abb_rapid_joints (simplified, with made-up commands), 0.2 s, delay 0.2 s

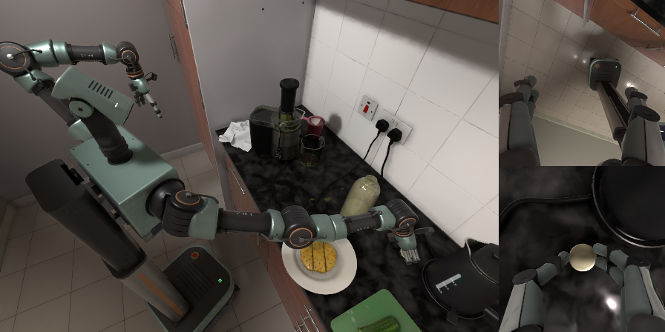R joints 59 46 27 11 -70 102, 562 -773 920, 20 -40 -89, -78 -62 10, 35, tips 0 -27 145, 12 24 146, -12 27 147. L joints 19 143 129 -36 77 -67, 314 326 1197, 0 0 -100, 0 -100 0, 126, tips 0 75 145, 12 -74 147, -12 -74 147. Torso joints 676. Camera -54 -614 1770, 49 47 -73, 66 -75 -4
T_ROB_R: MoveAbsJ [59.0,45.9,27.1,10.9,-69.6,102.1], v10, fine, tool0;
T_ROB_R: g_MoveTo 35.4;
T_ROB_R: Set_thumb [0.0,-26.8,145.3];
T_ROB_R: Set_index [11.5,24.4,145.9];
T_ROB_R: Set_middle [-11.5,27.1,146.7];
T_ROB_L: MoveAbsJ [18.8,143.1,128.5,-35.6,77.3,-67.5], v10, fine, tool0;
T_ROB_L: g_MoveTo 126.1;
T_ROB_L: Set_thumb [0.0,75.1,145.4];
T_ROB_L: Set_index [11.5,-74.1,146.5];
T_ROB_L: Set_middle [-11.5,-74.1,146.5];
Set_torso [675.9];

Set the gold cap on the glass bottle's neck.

T_ROB_R: MoveAbsJ [53.0,47.4,35.6,16.3,-76.9,103.4], v200, fine, tool0;
T_ROB_R: g_MoveTo 17.7;
T_ROB_R: Set_thumb [0.0,-20.6,143.7];
T_ROB_R: Set_index [11.5,20.6,145.0];
T_ROB_R: Set_middle [-11.5,18.9,144.6];
T_ROB_L: MoveAbsJ [18.8,143.3,128.5,-35.5,77.3,-67.6], v10, fine, tool0;
